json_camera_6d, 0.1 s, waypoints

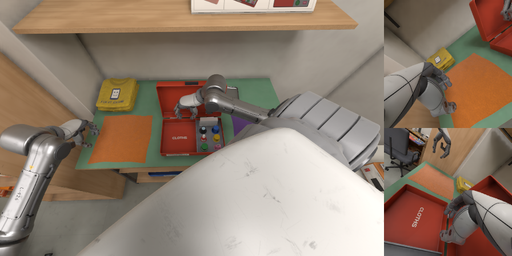R -30 -56 737, -5 52 85, -98 -19 6, 40, tips 14 23 134, 26 79 136, 7 79 135, -11 44 71. L -428 46 632, 1 52 86, -2 86 -52, 40, tips 14 -23 134, 26 -79 135, 7 -79 135, -11 -43 71. Base. Head -40 60. Camera 711, 0 -50 -86
{"right": {"position": [-0.030, -0.056, 0.737], "rotation": [-0.195, 0.829, -0.524, -0.979, -0.194, 0.058], "gripper": 0.040, "thumb": [0.014, 0.023, 0.134], "index": [0.026, 0.079, 0.136], "middle": [0.007, 0.079, 0.135], "ring": [-0.011, 0.044, 0.071]}, "left": {"position": [-0.428, 0.046, 0.632], "rotation": [1.000, 0.012, -0.021, -0.021, 0.856, -0.517], "gripper": 0.040, "thumb": [0.014, -0.023, 0.134], "index": [0.026, -0.079, 0.135], "middle": [0.007, -0.079, 0.135], "ring": [-0.011, -0.043, 0.071]}, "base": [0.000, 0.000, 0.000], "head": [-0.695, 1.040]}

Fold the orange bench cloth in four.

{"right": {"position": [-0.044, -0.055, 0.736], "rotation": [-0.279, 0.816, -0.507, -0.959, -0.266, 0.099], "gripper": 0.040, "thumb": [0.014, 0.022, 0.134], "index": [0.026, 0.079, 0.136], "middle": [0.007, 0.079, 0.135], "ring": [-0.011, 0.044, 0.070]}, "left": {"position": [-0.433, 0.041, 0.638], "rotation": [1.000, 0.005, -0.012, -0.010, 0.860, -0.511], "gripper": 0.040, "thumb": [0.014, -0.023, 0.134], "index": [0.026, -0.079, 0.135], "middle": [0.007, -0.079, 0.135], "ring": [-0.011, -0.043, 0.072]}, "base": [0.000, 0.000, 0.000], "head": [-0.687, 1.037]}
